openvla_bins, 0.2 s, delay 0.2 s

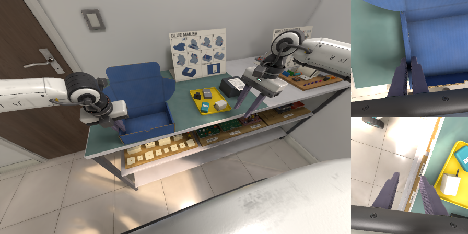R 293 -29 515, -8 69 72, -46 -67 59, 45. L -237 51 509, -7 45 89, 96 -22 19, 9. Base. Head -17 49. Camera 1324, 0 -66 -75

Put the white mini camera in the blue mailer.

128 128 128 128 128 128 90 128 128 128 128 128 128 13 142 128 128 128 128
